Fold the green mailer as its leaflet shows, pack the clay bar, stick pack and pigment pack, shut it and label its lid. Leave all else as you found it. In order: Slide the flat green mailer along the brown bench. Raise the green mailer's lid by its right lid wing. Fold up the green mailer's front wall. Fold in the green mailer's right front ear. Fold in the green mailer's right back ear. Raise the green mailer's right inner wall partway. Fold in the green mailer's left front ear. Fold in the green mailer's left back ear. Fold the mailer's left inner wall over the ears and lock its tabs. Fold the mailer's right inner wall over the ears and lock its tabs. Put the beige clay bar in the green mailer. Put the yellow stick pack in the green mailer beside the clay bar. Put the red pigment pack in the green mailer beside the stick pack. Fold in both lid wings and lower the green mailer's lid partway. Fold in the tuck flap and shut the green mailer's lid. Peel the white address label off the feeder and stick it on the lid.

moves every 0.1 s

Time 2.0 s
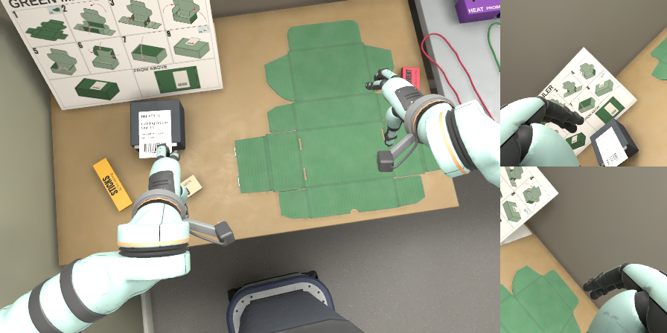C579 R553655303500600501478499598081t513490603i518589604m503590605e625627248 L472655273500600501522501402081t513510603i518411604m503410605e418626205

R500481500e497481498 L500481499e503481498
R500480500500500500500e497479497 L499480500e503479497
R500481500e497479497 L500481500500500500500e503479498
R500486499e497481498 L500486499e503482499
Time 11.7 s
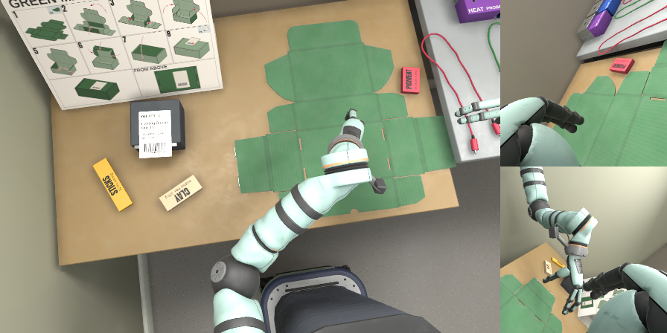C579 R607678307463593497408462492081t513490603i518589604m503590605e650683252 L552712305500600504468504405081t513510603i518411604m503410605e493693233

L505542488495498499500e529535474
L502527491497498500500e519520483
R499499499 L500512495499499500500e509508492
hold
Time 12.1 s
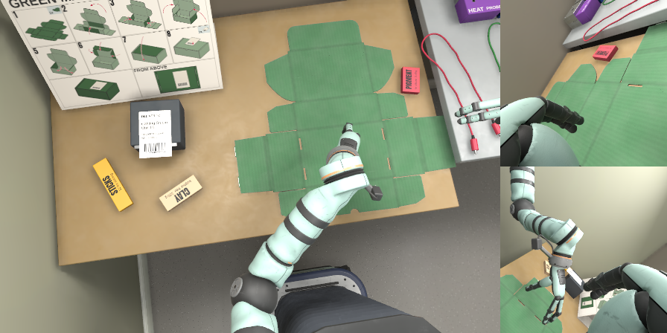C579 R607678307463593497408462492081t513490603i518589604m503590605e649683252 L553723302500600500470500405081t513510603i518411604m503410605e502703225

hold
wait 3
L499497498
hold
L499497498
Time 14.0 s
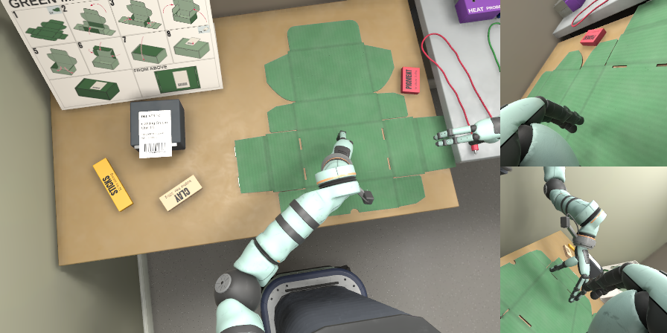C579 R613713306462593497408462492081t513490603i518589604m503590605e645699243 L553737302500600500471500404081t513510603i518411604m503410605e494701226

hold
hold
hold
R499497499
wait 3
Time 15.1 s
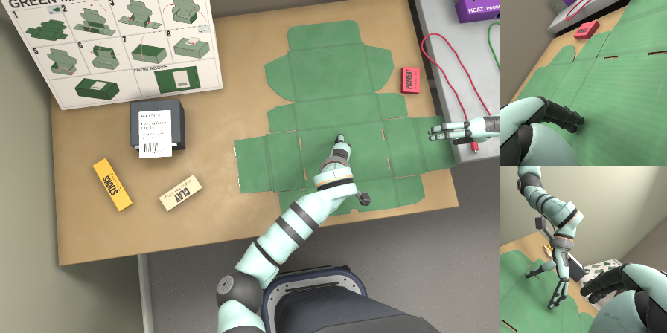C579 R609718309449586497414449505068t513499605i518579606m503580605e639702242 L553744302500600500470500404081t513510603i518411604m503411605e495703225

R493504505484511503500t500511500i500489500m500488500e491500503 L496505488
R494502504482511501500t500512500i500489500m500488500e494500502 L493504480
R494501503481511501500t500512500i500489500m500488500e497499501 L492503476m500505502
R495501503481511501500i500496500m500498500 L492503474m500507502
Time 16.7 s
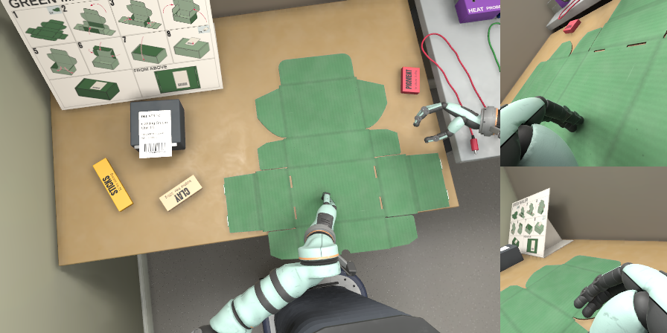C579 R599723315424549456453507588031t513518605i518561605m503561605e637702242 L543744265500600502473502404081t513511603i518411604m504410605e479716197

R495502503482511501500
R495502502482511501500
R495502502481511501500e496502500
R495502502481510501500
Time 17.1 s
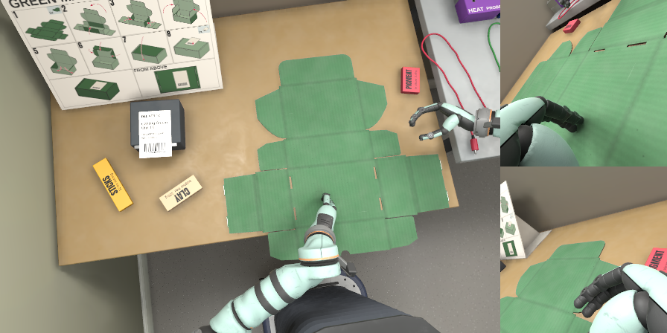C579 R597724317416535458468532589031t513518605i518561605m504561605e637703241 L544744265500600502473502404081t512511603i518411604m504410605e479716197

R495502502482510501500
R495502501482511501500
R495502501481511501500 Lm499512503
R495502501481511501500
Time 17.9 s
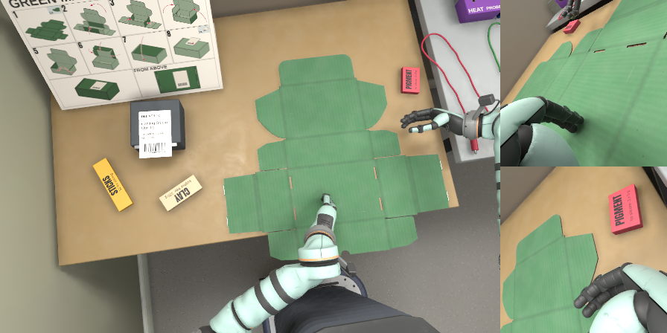C579 R593727319404511475493578562031t513518605i518561605m504561605e636704241 L544744265500600502473502404081t512511603i518411604m504410606e479716197

R495501501481510501500
R495501501482510501500 Lm499512501
R496500500490506501500
R498499500497502500500
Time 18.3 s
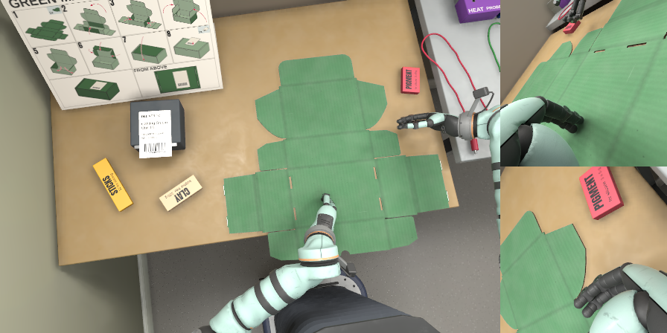C579 R591728320401505486498590543031t513518605i518561605m504561605e636703241 L544744265500600502472502404081t512511603i518411604m503411605e479716197

hold
Lm500510502
L498504497
L496504491
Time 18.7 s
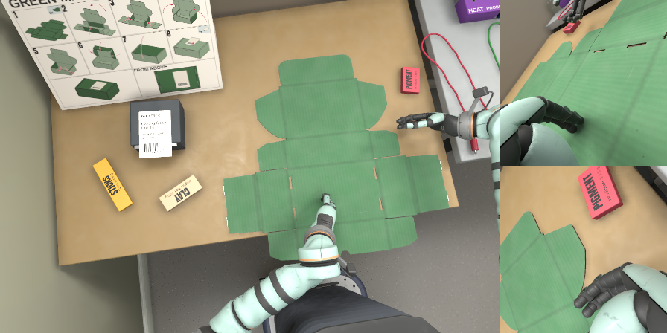C579 R591728321401505486499591542031t513518605i518561605m504561605e636703241 L543744265500600502473502404081t512511603i518411604m503411605e479716197

L494504484498498500500
L494504481
L494504482497499501500m500510502
L494504482497498501500
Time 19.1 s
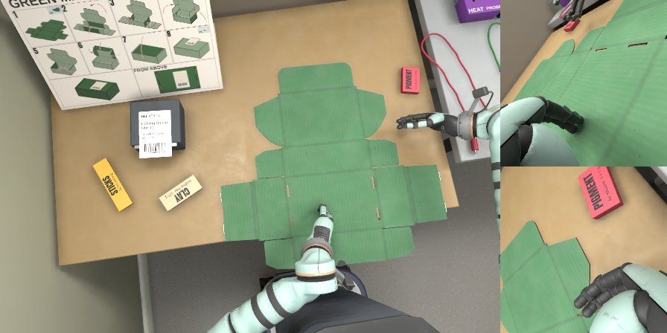C579 R591728320401505486499591542031t513518605i518561605m504561605e636703241 L541744258500600502475502403081t512510603i518411604m503411605e477718191

L494504483
L496504488m500509501
R499498499
hold
hold
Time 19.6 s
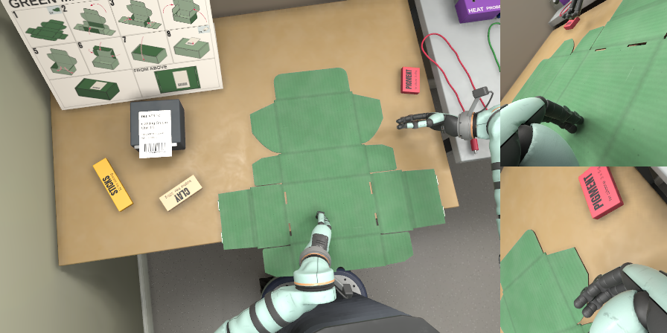C579 R591728320401505486499591542031t513518605i518561605m504561605e636703241 L540744255500600502476502403081t512511603i518411604m503411605e476719188

R501498500500502500500 L499498500
R502498500500503500500 L499493503e502498510
R501499500500502500500 L502492512498502500500m500505501
R500499499 L505495521499503500500m500495500
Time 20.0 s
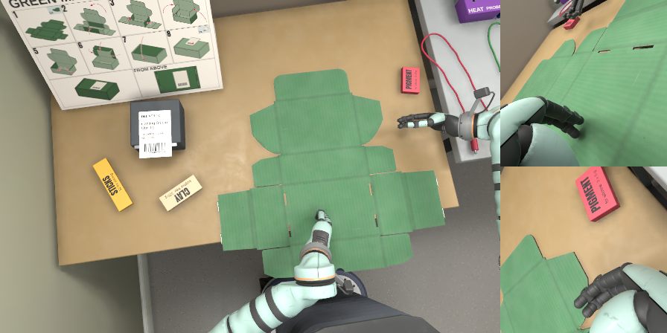C579 R591728321401505489500591542031t513518605i518561605m503561605e637704240 L541743257500600500475500403081t512511603i518411604m503419606e477718191

L506498524500504500500m500492499
L506501523500504500500m500492499
L504506514
L501508505502501500500
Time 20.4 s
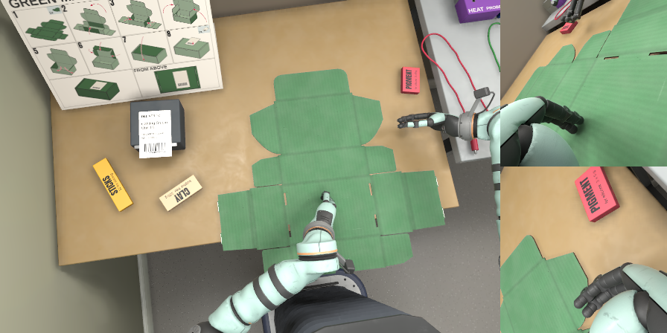C579 R592728321401505489500591542031t513518605i518561605m504561605e637704240 L543744267500600500470500405081t512511603i518411604m503411606e479716199

L499505499508500501500
L499503496514500502500
L500501496516500502500m500499500
L499501496516500502500
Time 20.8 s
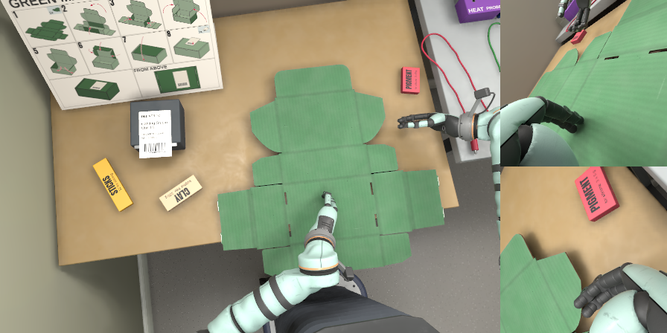C579 R592728321401505489500591542031t513518605i518561605m504561605e637704240 L544744267498598517470516406081t512512603i518411604m503410605e478717195

L499501495516500502500t501498501
L499501495515500502500
L499501497510501501500
L499502498t501497501
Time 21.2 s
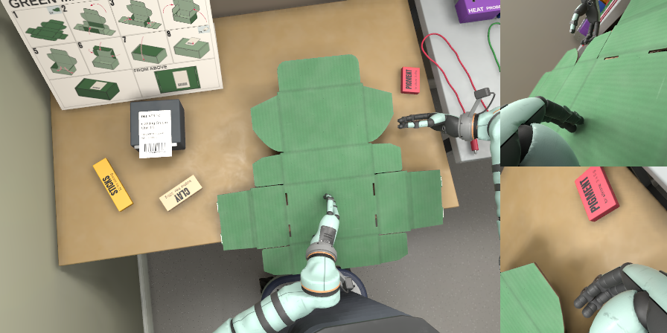C579 R592728321401505489500591542031t513518605i518561605m504561605e637704240 L544743266495593536468532411081t512512603i518411604m503409605e476718189

hold
hold
Lt502497501m501501500
hold
Lm501502500
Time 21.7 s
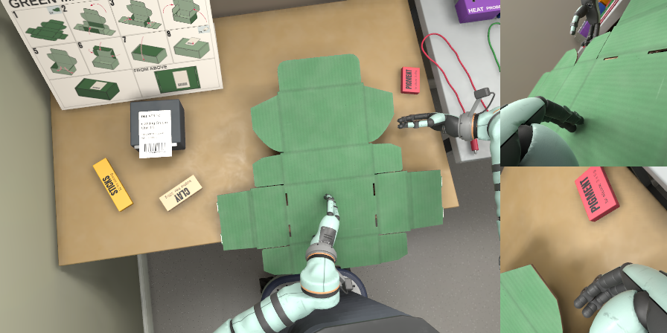C579 R592728321401505489500591542031t513518605i518561605m504561605e637704240 L544743266495593536468533411081t512512603i518411604m503409605e476718189

R500500500 Lt502496501
hold
hold
Lm500502501
Lt502495502m500503501
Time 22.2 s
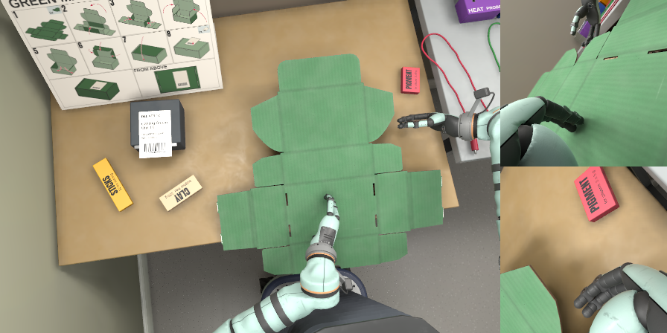C579 R592728321401505489500591542031t513518605i518561605m504561605e637704241 L544743266495593536468533411081t512512602i518411604m504409605e476718189

R493499499
R480500498499500500500
R472501497 Lt503495501
R470502496498500500500
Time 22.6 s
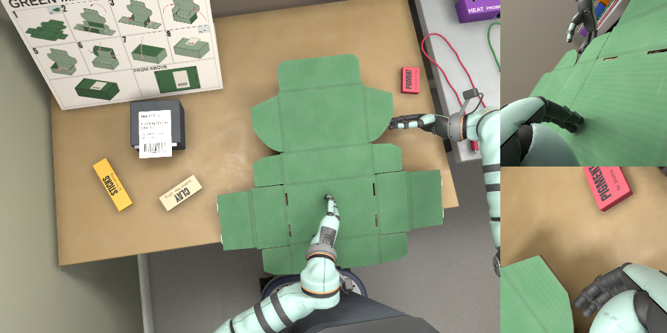C579 R584729320401505489500591541031t513518605i518561605m504561605e633705240 L544743266495593536468532411081t512511603i518411604m504410605e476718189

R469502497 Lt503494501
R470502497499500500500
R478501498499500499500e485501500
R489500499
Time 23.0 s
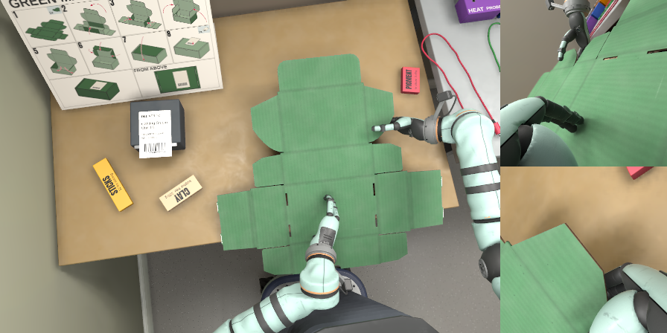C579 R572730319401505489500592539031t513518605i518561605m504561605e627706240 L544743266495593536468532411081t513510603i518411604m504410605e476718189

Lt503494501m500503500
hold
hold
Lt503496501
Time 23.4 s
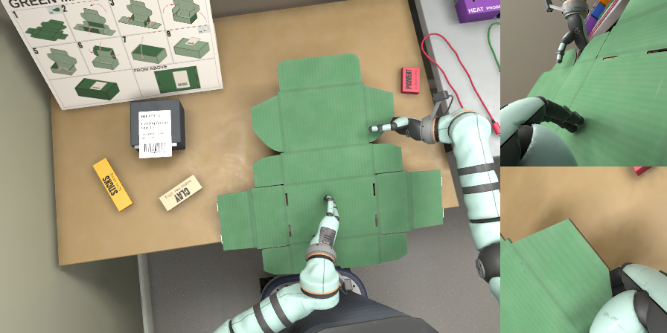C579 R572730319401505489500592539031t513518605i518561605m504561605e626706240 L543743266495593536468532411081t513509603i518411604m504410605e476718189

Lt502497500
R501499501
L499503501m499502501
Lt503495501
hold
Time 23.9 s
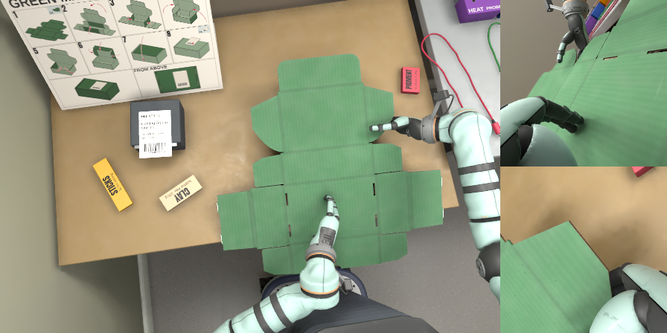C579 R572730319401505489500592539031t513518605i518561605m503561605e626706241 L544743266495593536468532411081t513510602i518411604m504411605e476718189

hold
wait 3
Lm499501501
hold
hold
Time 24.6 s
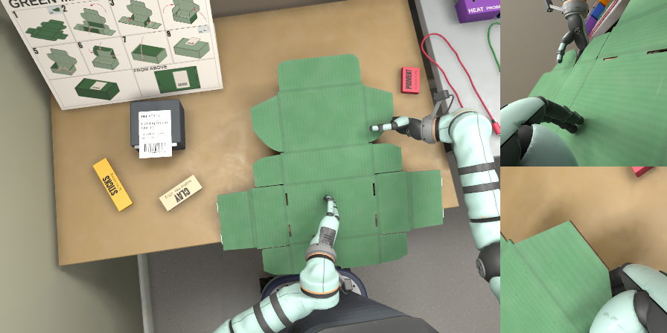C579 R572730319401505489500592539031t513518605i518561605m504561605e626706241 L544743266495593536468532411081t513510602i518411604m503411606e476718189

R500493497508500501500t500505500i500497500m500496500 L499504503495499499500e499498506
R501489494515500502500t500506500i500496500m500495500 L498505504488499498500e501497512
R501491493516500502500t500506500i500501500m500495500 L498506505486499498500e503497513
R501496492514500502500t500505500i500501500m500500499 L499506504485499498500m499501500
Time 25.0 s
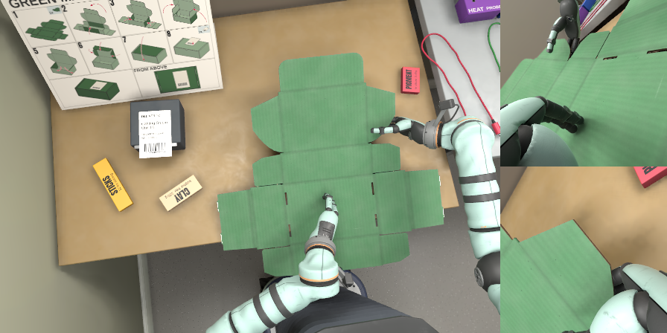C579 R572727317401505490499584555024t513523605i518560605m503559606e627710235 L543744266497598521468519407081t513510603i518411604m504411605e477717194

R501499490513500502500t500504500m500500499e505512482 L499507504484499498500t502495501
R501499489514500502500t500505500m500499499e509511481 L498507503485499498500
R501494487516500503500t500505500m500499500e507512479 L498506502487499498500
R502489484517500503500t500505500i500499500e507512478 L499506501490500499500m499500501
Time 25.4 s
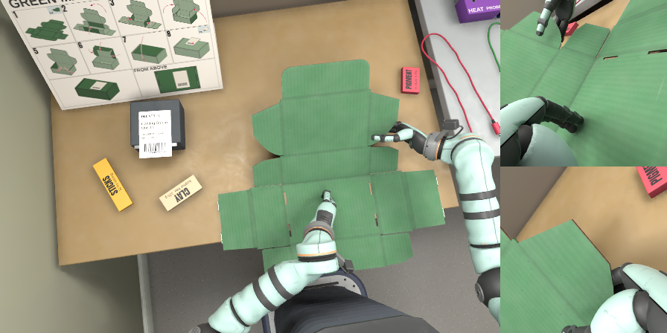C579 R573726313400504491496569572022t513528605i518563606m503562606e630715226 L543744267500600501469501405081t514507603i518411604m504411604e479715199

R502488482517500502500t500505500e509511477 L499506499493500500500t499501501
R502489482517499502500t500504500e506510477 Lt498503500
R502491482518499503500t500505500e505509477 Lt498503500m500499502
R502493481518500503500t499505500m500498499e507508476 Lt499503499
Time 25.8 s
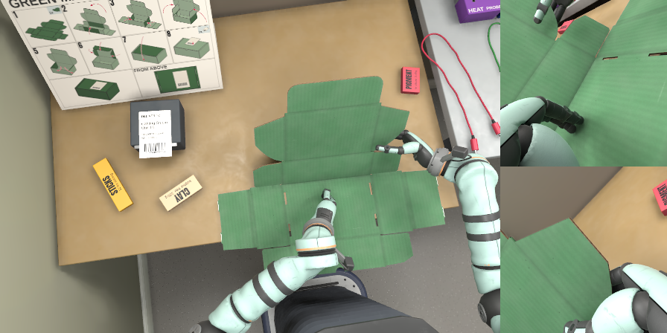C579 R574722305400503492494547588017t513533605i518564606m504563606e633720216 L544744267501600498469498405081t513509604i518411604m503411604e479715200

R502495480517500503500t500502499i500497500m500497499e508507477
R502496480517499503500t500506497i499494499m500495499e507506478
R502498480518499503500t501510495i499490498m500493498e506505478 Lm500498502
R502499480518500502500t501512494i499489497m500493498e504504479
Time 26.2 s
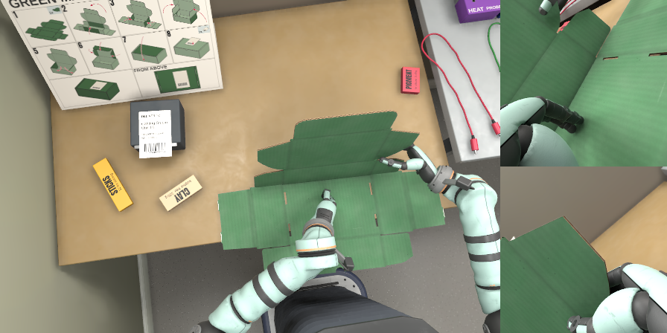C579 R575720296400501492493521598008t513540602i518560605m504560605e636723206 L543744267501600498469498405081t513511603i518411604m503411604e479715200

R502501481517500502500t501508496e501504480
R502503481517499503500t501505498i500494499m500496499e498504481 Lm500499502
R502504482518499503500e496504483 L499508500
R502505483517499502500e496503485
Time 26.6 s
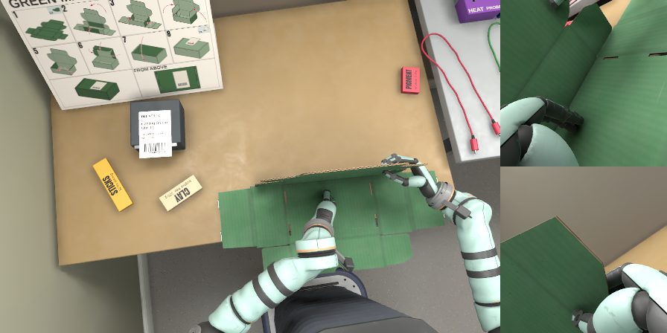C579 R576721288400500493493493599000t514545600i518556604m504558605e635724197 L544744267501600498469499405081t513511603i518411604m503410605e479715200

R502506487514499500500i500494498m500496499e501501491 L499508499498500501500
R501506491511498498500t500505498e506499497 L498506499500500501500
R501506492509497497500e508498500 L496501497500500501500m501500502
R501507493508497497500e505499500 L495496495500500500500
